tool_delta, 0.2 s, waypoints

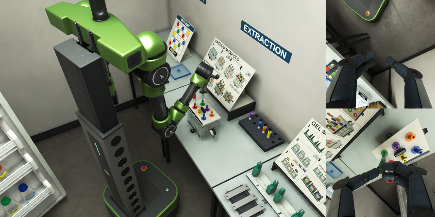R 153 1081 1214, 1 99 13, -10 13 -99, 3, tips 0 -11 129, 12 9 130, -12 9 130. L -495 1203 1508, 13 99 -4, -95 14 27, 22, tips 0 20 146, 12 -19 146, -12 -18 146. Base. Camera 2148, -5 71 70, 100 7 0

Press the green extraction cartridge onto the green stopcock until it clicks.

R501501500500500500497t500507496i500495497m500496498 L500500500500500500501t500500500i500500500m500500500
